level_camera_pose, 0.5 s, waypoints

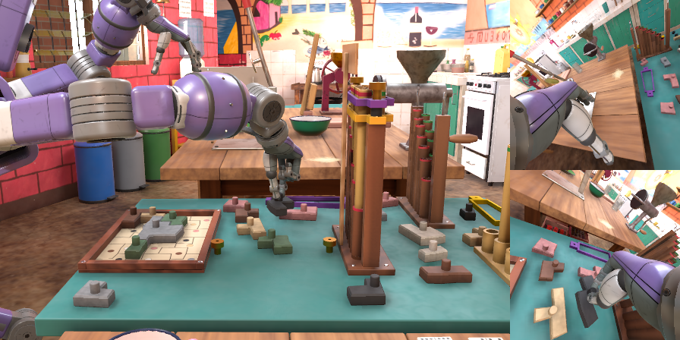R 49 285 1021, 0 100 0, 50 0 87, 2, tips 15 34 124, 16 59 126, 7 44 65, -10 41 57. L -206 34 1334, 0 100 0, -88 0 -47, 96, tips 15 12 123, 21 -106 124, 4 -106 125, -13 -107 122. Base. Camera 1128, 0 22 97, 100 1 0
R512571505500600500550500587002t500500500i500500500m500500500r500500500 L449509584500600500412500453096t500500500i500500500m500500500r500500500 B500500500

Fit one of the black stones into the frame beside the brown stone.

R494569505500600500488500599000t501513496i502488496m500501498r499501499
